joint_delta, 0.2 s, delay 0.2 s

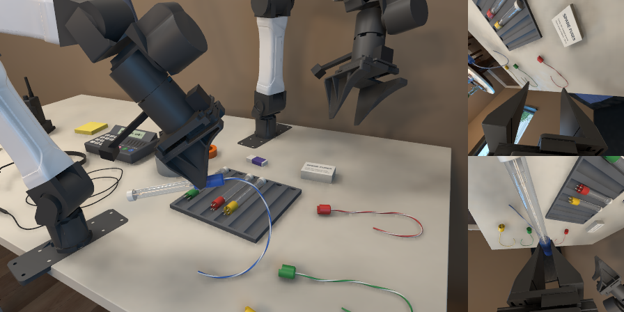R joints 27 -25 124 49 79 -9, 275 -164 138, 39 41 -83, -64 77 8, 17. L joints 13 3 97 60 62 -11, 359 159 157, 20 -52 -83, 51 78 -37, 60. Camera 611 -447 387, -61 66 -44, 75 66 -6

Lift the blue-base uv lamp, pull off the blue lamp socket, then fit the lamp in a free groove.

R508558458483412378495 L540459558415427475496
